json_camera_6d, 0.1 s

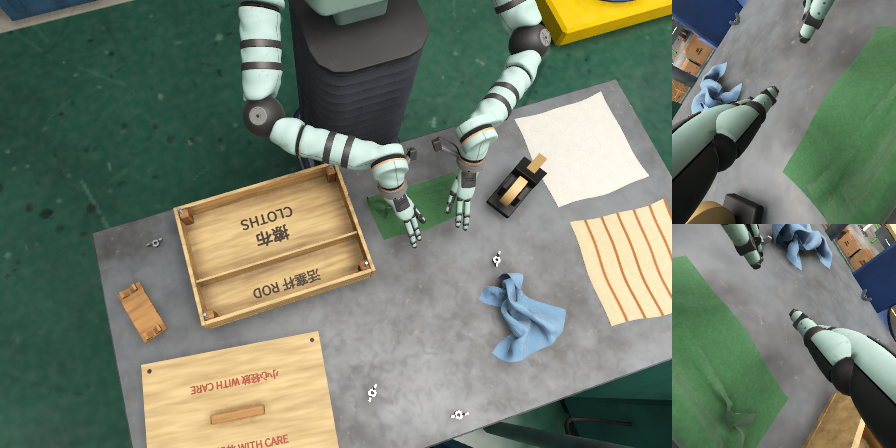R 152 -27 1249, -10 15 98, 49 87 -8, 24, tips 47 88 62, 22 119 83, 4 129 86. L 298 -76 1267, -3 13 99, -10 -99 13, 25, tips 46 -87 63, 22 -120 82, 4 -129 86. Base. Camera 2091, 1 -31 -95
{"right": {"position": [0.152, -0.027, 1.249], "rotation": [0.865, -0.475, 0.161, 0.492, 0.867, -0.081], "gripper": 0.024, "thumb": [0.047, 0.088, 0.062], "index": [0.022, 0.119, 0.083], "middle": [0.004, 0.129, 0.086]}, "left": {"position": [0.298, -0.076, 1.267], "rotation": [-0.995, 0.094, -0.038, -0.098, -0.987, 0.129], "gripper": 0.025, "thumb": [0.046, -0.087, 0.063], "index": [0.022, -0.120, 0.082], "middle": [0.004, -0.129, 0.086]}, "base": [0.000, 0.000, 0.000]}

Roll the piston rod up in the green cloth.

{"right": {"position": [0.149, -0.037, 1.247], "rotation": [0.865, -0.475, 0.164, 0.493, 0.865, -0.092], "gripper": 0.023, "thumb": [0.047, 0.088, 0.062], "index": [0.022, 0.120, 0.082], "middle": [0.004, 0.129, 0.086]}, "left": {"position": [0.295, -0.086, 1.264], "rotation": [-0.995, 0.095, -0.036, -0.099, -0.985, 0.140], "gripper": 0.026, "thumb": [0.046, -0.087, 0.063], "index": [0.022, -0.121, 0.081], "middle": [0.004, -0.129, 0.085]}, "base": [-0.041, 0.000, 0.000]}
